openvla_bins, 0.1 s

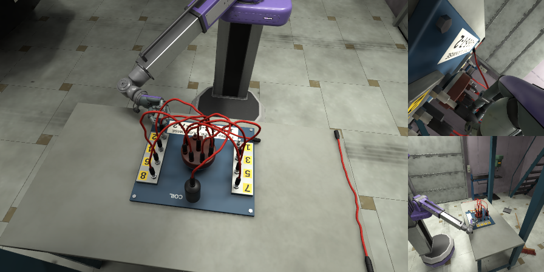R -163 -46 910, 22 82 -53, 97 -17 15, 8, tips 14 35 123, 24 60 122, 7 58 123, -8 29 64, -17 31 56. Base. Camera 823, 2 -57 -82

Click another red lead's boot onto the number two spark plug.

128 128 128 128 128 128 0 128 130 126 128 127 127 128 127 127 128 128 128 128 128 128 128 128 128
